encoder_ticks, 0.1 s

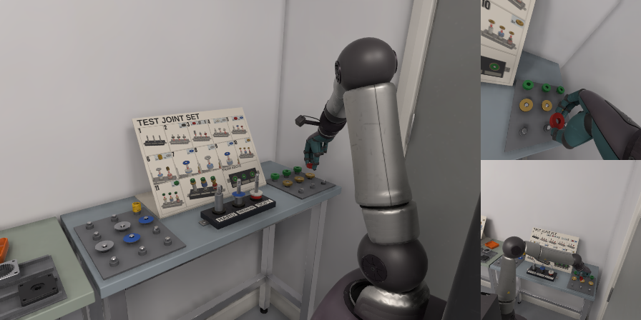R joints 16 19 -42 98 33 35 -31, 420 -384 83, 0 0 -100, 73 -68 0, 27, tips 15 26 124, 24 69 125, 6 68 125, -10 40 60, -21 39 54. Torso joints 486. Base. Camera -28 547 428, 61 -73 -32, -76 -64 3
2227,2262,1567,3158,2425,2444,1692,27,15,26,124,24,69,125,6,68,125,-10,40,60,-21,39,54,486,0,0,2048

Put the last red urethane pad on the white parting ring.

2141,2186,1554,3156,2336,2496,1739,13,16,33,123,24,67,124,6,64,124,-10,41,58,-21,40,53,486,0,0,2048
